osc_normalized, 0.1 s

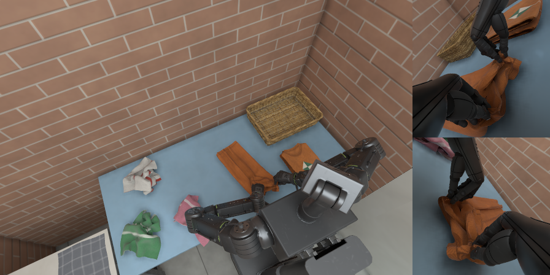R 292 -141 51, 12 10 -99, 77 61 16, 0, tips 13 31 105, 18 44 106, 2 41 105, -10 38 102, -23 40 91. L 285 -24 47, 5 -4 -100, -77 63 -7, 0, tips 12 -36 105, 19 -45 106, 3 -44 105, -11 -38 102, -23 -39 92. Base. Camera -13 329 1328, 50 -16 -85, -41 -91 -7

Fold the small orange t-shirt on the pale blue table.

[-0.003, 0.018, 0.010, -0.006, 0.012, -0.016, 1.00, 0.000, 0.000, 0.000, 0.000, 0.000, 0.000, 0.000, 0.000, 0.000, 0.000, 0.000, 0.000, 0.000, 0.000, 0.000, -0.016, 0.027, 0.014, 0.000, -0.007, -0.009, 1.00, 0.000, 0.000, 0.000, 0.000, 0.000, 0.000, 0.000, 0.000, 0.000, 0.000, 0.000, 0.000, 0.000, 0.000, 0.000, 0.000, 0.000, 0.000]
